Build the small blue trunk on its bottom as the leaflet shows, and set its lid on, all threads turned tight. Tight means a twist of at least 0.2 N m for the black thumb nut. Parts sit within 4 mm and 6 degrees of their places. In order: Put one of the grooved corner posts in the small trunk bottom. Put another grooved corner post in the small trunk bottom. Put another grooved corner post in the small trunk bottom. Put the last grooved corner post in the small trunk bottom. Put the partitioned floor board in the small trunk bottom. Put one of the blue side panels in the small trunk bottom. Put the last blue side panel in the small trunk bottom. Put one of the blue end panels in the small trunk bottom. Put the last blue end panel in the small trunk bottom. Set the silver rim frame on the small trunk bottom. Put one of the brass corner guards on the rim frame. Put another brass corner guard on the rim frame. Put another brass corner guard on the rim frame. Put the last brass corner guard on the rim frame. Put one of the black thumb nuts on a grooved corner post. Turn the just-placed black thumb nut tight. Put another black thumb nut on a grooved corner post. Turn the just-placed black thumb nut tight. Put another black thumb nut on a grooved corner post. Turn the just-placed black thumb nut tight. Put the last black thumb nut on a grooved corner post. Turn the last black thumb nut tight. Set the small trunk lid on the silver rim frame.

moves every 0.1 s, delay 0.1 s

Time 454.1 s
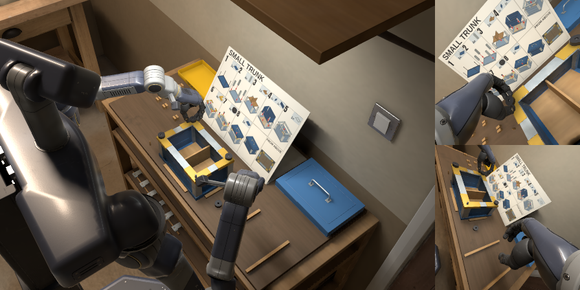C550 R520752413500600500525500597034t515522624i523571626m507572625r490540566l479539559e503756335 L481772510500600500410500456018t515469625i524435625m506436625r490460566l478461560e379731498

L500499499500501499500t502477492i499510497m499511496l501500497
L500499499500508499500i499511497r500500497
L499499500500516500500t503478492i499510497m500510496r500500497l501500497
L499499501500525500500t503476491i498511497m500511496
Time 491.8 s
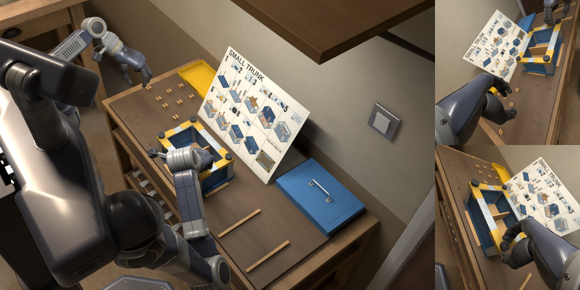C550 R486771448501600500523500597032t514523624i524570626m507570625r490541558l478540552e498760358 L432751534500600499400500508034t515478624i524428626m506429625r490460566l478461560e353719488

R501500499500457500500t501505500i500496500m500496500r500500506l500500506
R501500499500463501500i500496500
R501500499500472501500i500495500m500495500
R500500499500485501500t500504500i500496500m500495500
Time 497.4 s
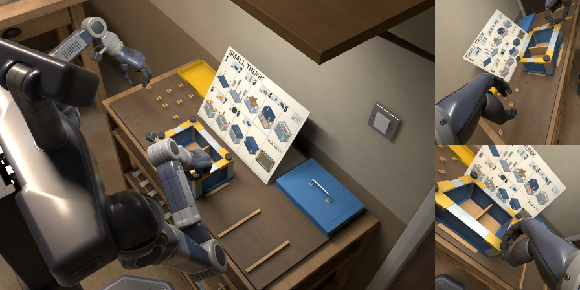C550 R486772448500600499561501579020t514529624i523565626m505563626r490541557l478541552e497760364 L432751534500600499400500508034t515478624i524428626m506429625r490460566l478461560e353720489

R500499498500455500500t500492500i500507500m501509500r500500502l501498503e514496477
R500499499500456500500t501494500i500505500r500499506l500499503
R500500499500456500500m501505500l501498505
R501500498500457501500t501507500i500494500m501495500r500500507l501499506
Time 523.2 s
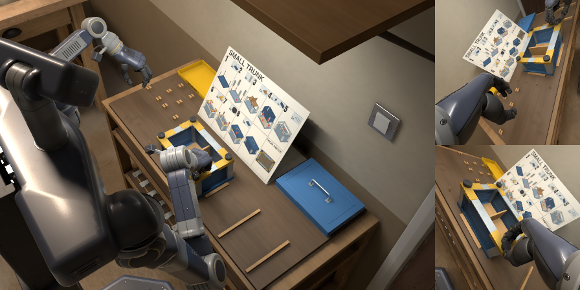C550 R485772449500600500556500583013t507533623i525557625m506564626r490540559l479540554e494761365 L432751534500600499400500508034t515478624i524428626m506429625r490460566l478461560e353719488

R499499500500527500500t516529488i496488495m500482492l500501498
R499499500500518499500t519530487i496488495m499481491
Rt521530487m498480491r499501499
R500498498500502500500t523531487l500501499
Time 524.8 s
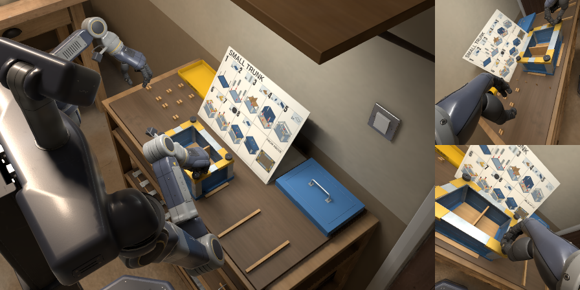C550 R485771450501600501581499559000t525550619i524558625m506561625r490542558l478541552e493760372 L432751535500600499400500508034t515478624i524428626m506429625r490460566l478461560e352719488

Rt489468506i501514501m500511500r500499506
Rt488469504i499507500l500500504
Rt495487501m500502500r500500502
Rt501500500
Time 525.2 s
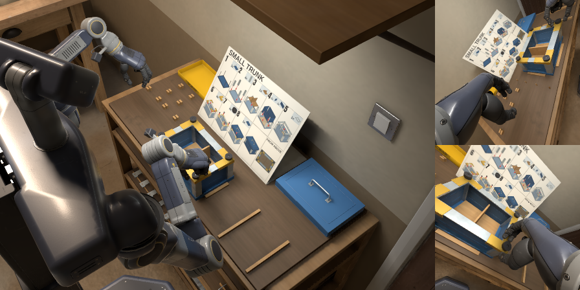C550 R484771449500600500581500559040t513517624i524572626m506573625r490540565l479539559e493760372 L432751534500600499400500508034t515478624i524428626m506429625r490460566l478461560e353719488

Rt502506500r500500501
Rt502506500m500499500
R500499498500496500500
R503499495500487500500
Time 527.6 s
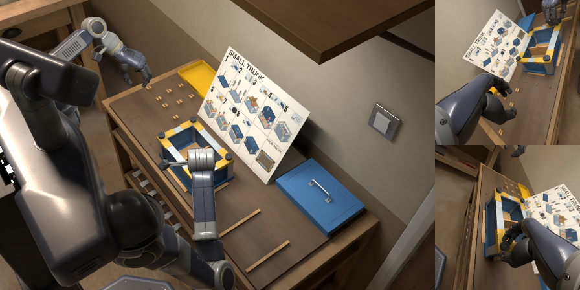C550 R486772448500600500489500599020t515528624i524563626m506563626r490540566l479539560e500759356 L432751534500600499400500508034t515478624i524428626m506429625r490460566l478461560e353719488

Rt500501500i500498499m500498499
Rt501514496i499492497m500492496r500500499l500500499
Rt503526490i497484495m499485494r500500497l500500497
Rt504535484i496480492m499480491l501500497
R500499498500502500500r500500497
R500499498500508500500i497480492r500500497l501501498e499501500
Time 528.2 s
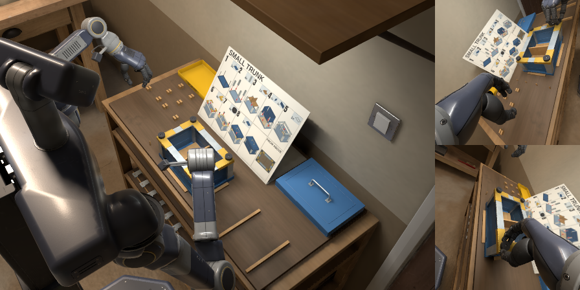C550 R486772448500600500489500599015t516531624i523561625m507562625r490540563l479539557e500759356 L432751534500600499400500508034t515478624i524428626m506429625r490460566l478461560e353719488

R499499498500516500500l500500498
R498500497500526500500m497480490r500500497l500500498
R497500497500533500500i497482493r500500497l500500498
R496500497500536500500
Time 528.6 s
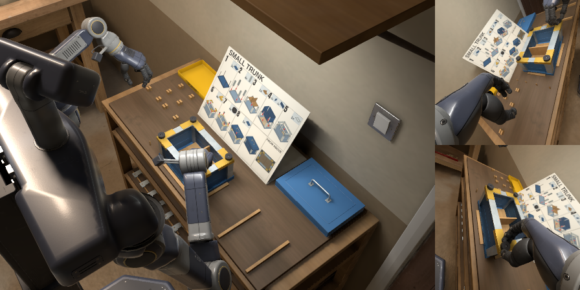C550 R485772448500600500513500599015t512531623i524559625m509563626r490540561l479540555e497761357 L432751534500600499400500508034t515478624i524428626m506429625r490460566l478461560e353719488

R496499497500536500500t511533485m494477489r500501497l500501498
R496499497500531500500t515532485i497485494m493476488l500501498e499497522
R497499497500525500500t517532486m493474487
R498499497499514500500t519532486i497488495m493473486r499501499l500501499
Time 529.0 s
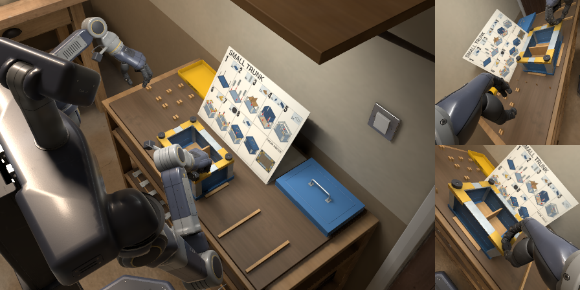C550 R484772449500600501563499577012t505534622i524555624m512565626r490541557l479541552e493761366 L432752535500600499400500508034t515478624i524428626m506429625r490460566l478461560e353719488

R498499497499505500500t521532485m493472485l500501499
R498499497m498474486r500501499
Rt521531485i496487494m500474487r500502499
R499499499500500500500
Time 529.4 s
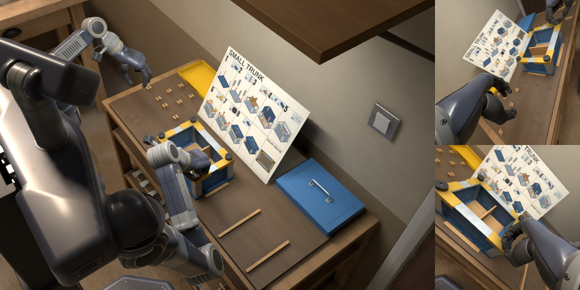C550 R485772449501600501569499572012t507534622i525557625m507565626r490542556l478542551e493761367 L432751534500600499400500508034t515478624i524428626m506429625r490460566l478461560e353719488

Rt520531485i496484493m498474486
hold
hold
Rt515528487i495487494m502479490
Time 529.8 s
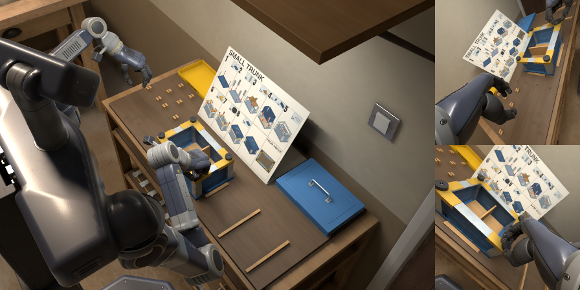C550 R485772449501600500569499573011t510534623i526557625m503563626r490543556l478542551e493761367 L432751534500600499400500508034t515478624i524428626m506429625r490460566l478461560e353719488

R497499499t508512497i497495498m502492497
R496499498500501501500t499500500i500501500m501501500
Rt500498500i501501500m499502500
Rt501497500i500502500m499502500
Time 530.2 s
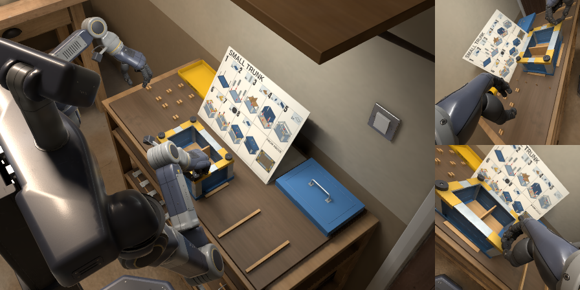C550 R484772448500600500569500572015t508533623i526559625m504566627r490543556l478542551e493761367 L432751534500600499400500508034t515478624i524428626m506429625r490460566l478461560e353719488

Rt501496500i500503500m500502500
Rt502491501i501512500m501507499r500498504l500499503
Rt504492501i499512500m502507498r500499504
Rt504494501i498508500m503506498r500498507l501498506
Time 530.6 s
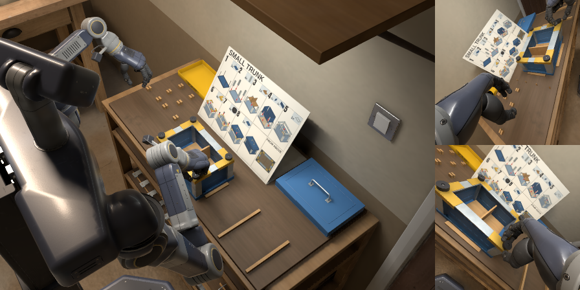C550 R484772448500600500569500572027t510527623i527566625m504572626r490542558l478541552e493761367 L432751534500600499400500507034t515478624i524428626m506429625r490460566l478461560e353719488

Rt504497500m502499499l500499503
Rt502499500m501496500r500500504l500500503
Ri499500500r500500502l500500502
Rr500500502
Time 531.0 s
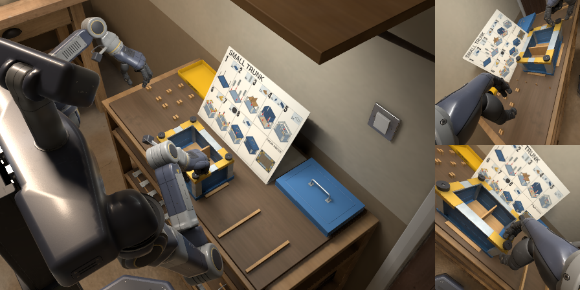C550 R484772448500600500569500572034t514523624i524571625m506573625r490541564l478540557e493761367 L432751534500600499400500508034t515478624i524428626m506429625r490460566l478461560e353719488

R503499499500493500500
R506499499500483500500r500500502l501500501
R505499498500471500500r500499501
R502499498500461500500
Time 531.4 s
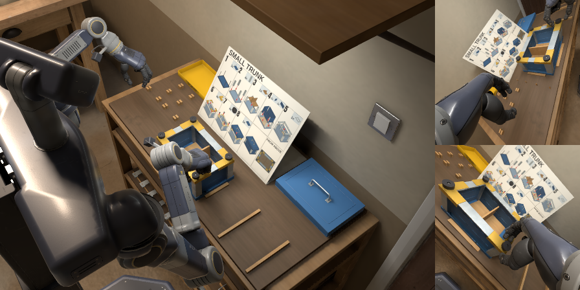C550 R485772449500600500560500580034t514522624i524571625m506571625r490541565l478540558e494761364 L432751535500600499400500508034t515478624i524428626m506429625r490460566l478461560e353719488

R501499498501457500500l500499501e514495481
R500499499501457500500
R500500499501463500500
R501499499500470501500
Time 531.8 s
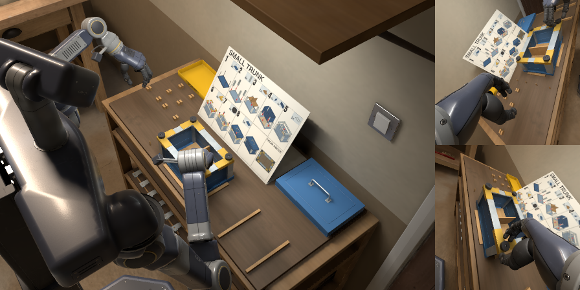C550 R486772448500600500495500600034t514522624i524571625m506571625r490540566l479539560e501759356 L432751534500600499400500508034t515478624i524428626m506429625r490460566l478461560e353719488

R500499499500482501500
hold
R500500498500499500500
hold
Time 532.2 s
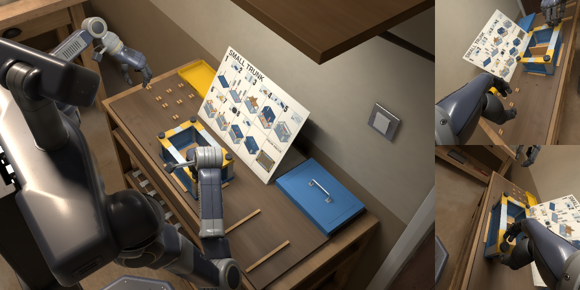C550 R486772449500600500473500596034t514522624i524571625m506571625r490540566l479539560e504757356 L432751534500600499400500508034t515478624i524428626m506429625r490460566l478461560e353719488

hold
R500500498
R500500498500500499500t501501500i500498500m501498500
R500500498500499499500t501504500i500496500m501496500
Ri500496500m500496500
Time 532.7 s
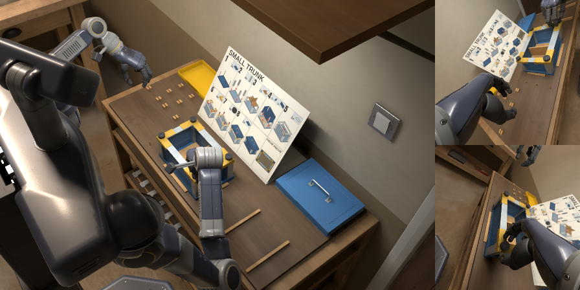C550 R486772448500600500472500596033t515523624i524571625m506570625r490540566l479539560e504757356 L432751534500600499400500508034t515478624i524428626m506429625r490460566l478461560e353719488

Ri500496500m500496500
Rt500503500i500496500m500496500
Ri500496500m500496500
Rt500503500i500495500m500496500
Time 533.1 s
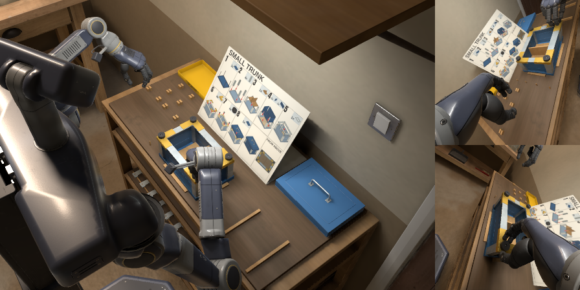C550 R486772448500600500472500596023t515527624i524565625m506565625r490540566l479539560e504757356 L432751534500600499400500508034t515478624i524428626m506429625r490460566l478461560e353719488

Rt500503500i500501500m500495500
Ri500501500m500500501
Rt500500501m500501500
Rt501511497i499491498m499494497r500501499l500500499
Rt503527490i498483495m499485493r500500497l501500497
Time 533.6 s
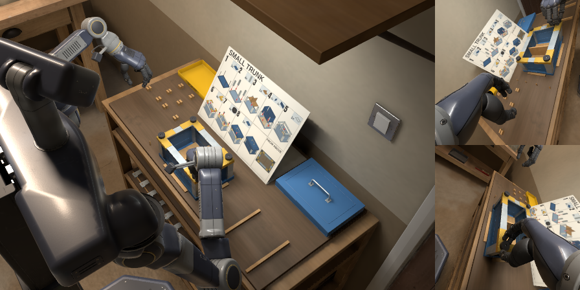C550 R486772448500600500472500596021t515529624i524565626m506564626r490540566l479539560e504757356 L432751534500600499400500508034t515478624i524428626m506429625r490460566l478461560e353719488

R499500498500501500500t504536482i497479492m499480490
R499499498500507500500t503528488i497484494m500486493r500500497
R499499498500515500500i497483494m499486494r500500497l501501497
R498499498500526500500t504529487i497482493m499484493
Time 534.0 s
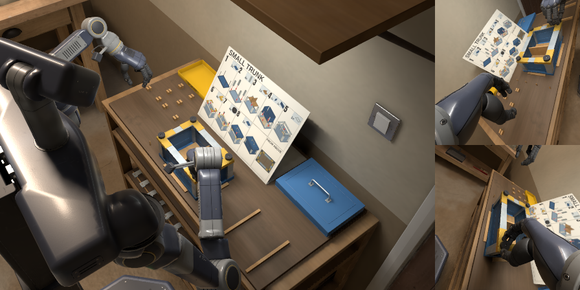C550 R486772448500600500479500598015t514532623i524563625m507561625r490540563l479539557e502758356 L432751534500600499400500508034t515478624i524428626m506429625r490460566l478461560e353719488

R498499498500535500500t506528488i497484494m499485493r500500497
R498499499500539500500t509531486i497483494m499482492r500500497l500500498
R499499499500540500500t513535483i496482493m498479489l500500498e491503517
R500499499500536499500t517538480i497481492m498476487r500501497l500500498
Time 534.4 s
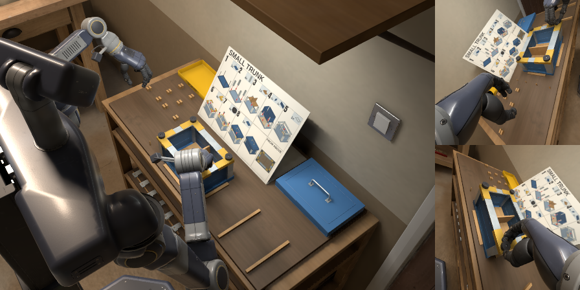C550 R485772448500600500531501595013t505533622i524559624m506563626r490540559l479540554e495762360 L432751534500600499400500507034t515478624i524428626m506429625r490460566l478461560e353719488

R499498499500529499500t519538480m501479489l500501498
R499498499500518499500t521537480i495481491
Rt523536480r499501499
R498498500500501500500t516533483i494483492m504483491l500501499
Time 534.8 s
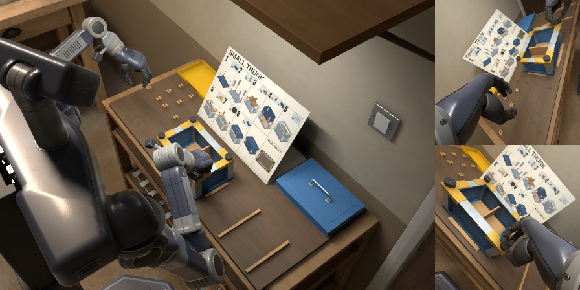C550 R485772448500600500562500578006t502538621i525560625m500558624r491541557l479541551e493762365 L432751534500600499400500508034t515478624i524428626m506429625r490460566l478461560e353719488

R500498500t517536482i495477491m505481491r499502499
R500500499500500500500m504479489
Ri492478491m498476488
Rt514516491i492480491m497476487
